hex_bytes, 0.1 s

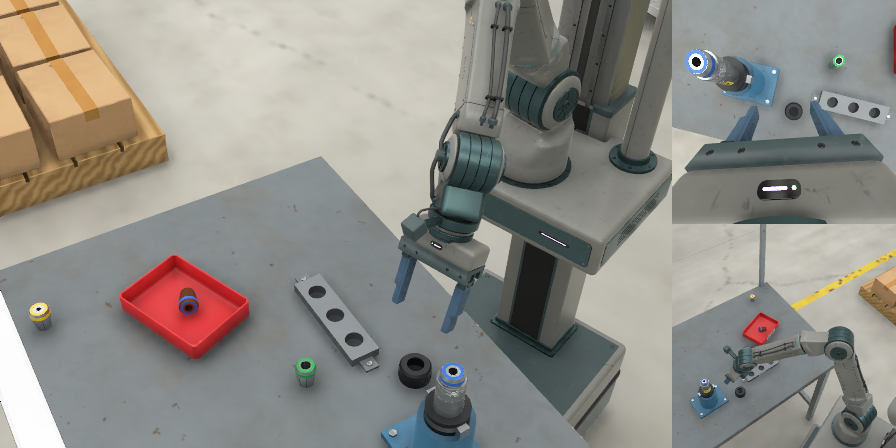R 123 912 832, -23 93 -29, -75 1 66, 74. Base. Camera 1096, 0 67 74, 100 0 0

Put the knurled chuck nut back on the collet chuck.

7948378CD7F572D80A543800800800
